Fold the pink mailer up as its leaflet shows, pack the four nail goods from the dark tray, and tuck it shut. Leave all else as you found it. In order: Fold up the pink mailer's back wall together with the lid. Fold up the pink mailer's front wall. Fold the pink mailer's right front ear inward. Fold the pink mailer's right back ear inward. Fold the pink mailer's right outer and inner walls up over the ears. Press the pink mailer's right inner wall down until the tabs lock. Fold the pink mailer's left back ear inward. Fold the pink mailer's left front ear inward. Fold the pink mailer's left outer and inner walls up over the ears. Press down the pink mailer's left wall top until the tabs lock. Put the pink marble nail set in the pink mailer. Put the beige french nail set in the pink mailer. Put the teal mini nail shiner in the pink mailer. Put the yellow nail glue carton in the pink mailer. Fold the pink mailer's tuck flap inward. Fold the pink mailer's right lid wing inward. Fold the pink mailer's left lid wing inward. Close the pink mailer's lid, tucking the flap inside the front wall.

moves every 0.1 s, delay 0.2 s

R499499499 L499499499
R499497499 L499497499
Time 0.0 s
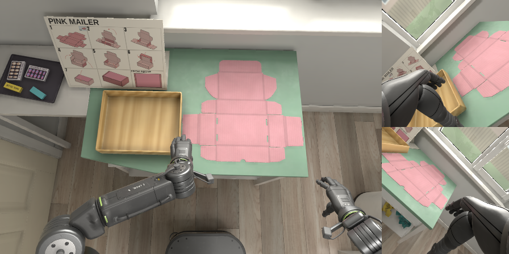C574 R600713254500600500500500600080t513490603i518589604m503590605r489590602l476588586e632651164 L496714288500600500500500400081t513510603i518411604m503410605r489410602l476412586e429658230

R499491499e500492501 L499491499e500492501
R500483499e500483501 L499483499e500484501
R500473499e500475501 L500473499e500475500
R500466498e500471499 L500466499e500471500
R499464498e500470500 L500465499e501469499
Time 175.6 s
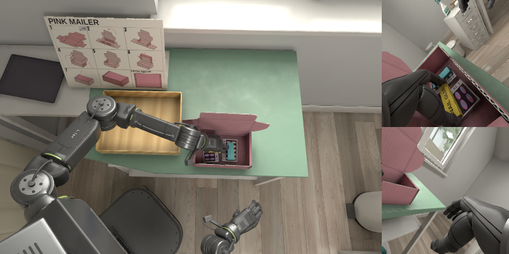C574 R548746247529589536580457542054t513506604i517573605m504574606r489574602l477574592e512733147 L521756301501600507400501505070t512499604i520416606m505418605r491464547l482465543e426710323

Lt500501500i500499500m500499500
Lt500501500m500499500
Lt500501500i500499500m500498500
Lt500501500m500498500
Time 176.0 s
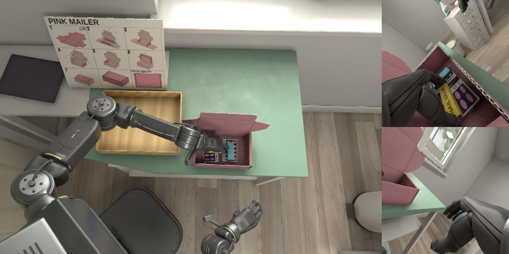C574 R548746247529589536580457542054t513506604i517573605m504574606r489574602l477574592e512733147 L521757301501600507400500505073t512501604i520415605m505416605r491464547l482465543e426710323

Lt500506500m500494500r500501501l500500501
Lt501508499i500498499m500494500r500502503
Lt501506499i500497499m501494500r500501505l500501503
Li500496499m501496500l501503504
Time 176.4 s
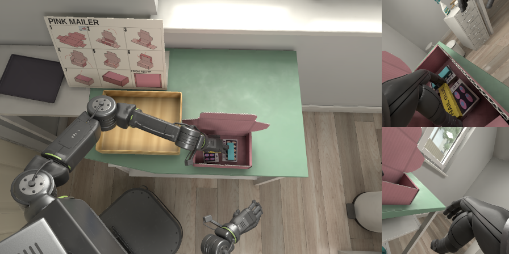C574 R548746247529589536580457542054t513506604i517573605m504574606r489574602l477574592e512733147 L521757301501600507400500505081t512507604i520414605m505412605r491465548l481465543e426710323

Lr500500502l501501505
Lr500500502
Lt500499500
L499500500i500499500m500501500r500500502l500500502
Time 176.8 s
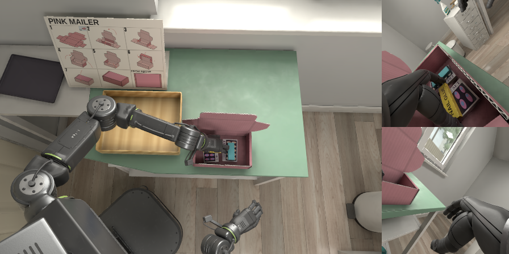C574 R548746247529589536580457542054t513506604i517573605m504574606r489574602l477574592e512733147 L521757301501600507400500505081t513510603i520412605m505408605r491466552l482467548e426710323

Lr500500502
hold
L499500500i500501500m500502500r500500501
L499498500
L499490500m500503500
L500478500
L500456499e503478507
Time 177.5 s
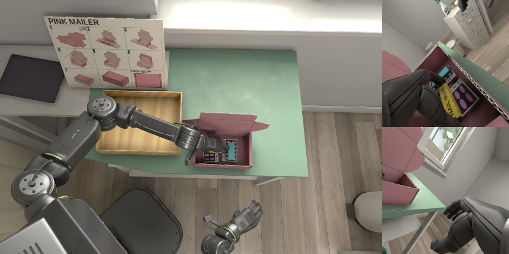C574 R548746247529589536580457542054t513506604i517573605m504574606r489574602l477574592e512733147 L521757301500600507400500505081t513509603i520412604m505409605r491466555l482467550e426710323

L495439498499499499500m500501500e499471511
L475437497497497497500e481473517
L451448496496496496500e458481521
L429465495495495495500
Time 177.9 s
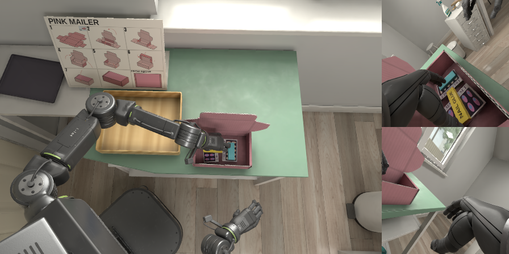C574 R548746247529589536580457542054t513506604i517573605m504574606r489574602l477574592e512733147 L521744301501600507400501504081t513509603i520412604m505411605r491466555l482467550e426703326

L417478499493494494500
L413489510487490490500
L415497524480486486500
L422502542476483484500
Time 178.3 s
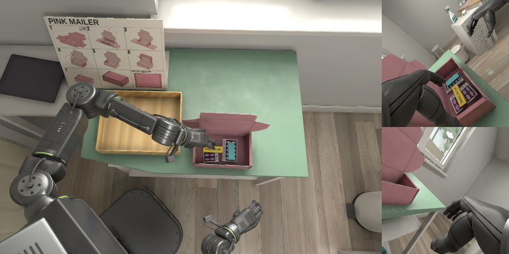C574 R548746247529589536580457542054t513506604i517573605m504574606r489574602l477574592e512733147 L501733300507600501400507498081t513509603i520412604m505412605r491466555l482467550e403701333

L431506556475483483500
L441509567476484484500
L452511572478485485500
L467508557485489489500
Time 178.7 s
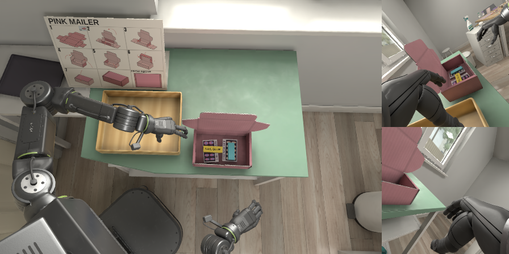C574 R547746247529589536580457542054t513506604i517573605m504574606r489574602l477574592e512733147 L478733312525595480404521479081t513509603i520412604m505412605r491466555l482467550e368696329

L482504536492492493500
hold
hold
hold
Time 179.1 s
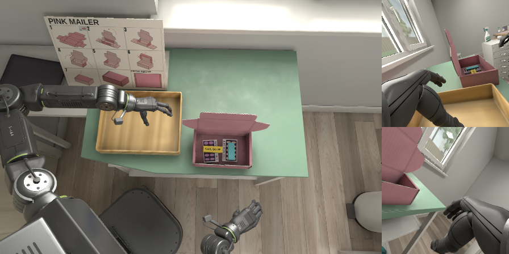C574 R548746247529589536580457542054t513506604i517573605m504574606r489574602l477574592e512733147 L469736329538587468410527464081t513509603i520412604m505412605r491466555l482467550e358691325

L499499499
hold
hold
hold
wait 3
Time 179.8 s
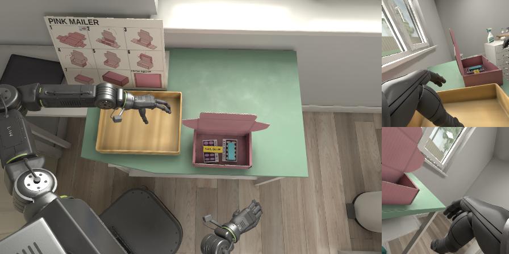C574 R548746247529589536580457542054t513506604i517573605m504574606r489574602l477574592e512733147 L469735329539587468411527463081t513509603i520412604m505412605r491466555l482467550e358691325

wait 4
R500497499 L499498499
R500492499e500493500 L499492499e501491501
R500484499e500484500 L500484499e501483501
R499475499e500476500 L500475499e501474501
R499468499e502471501 L500468499e501471501
R499466499e502470501 L499466499e500470500
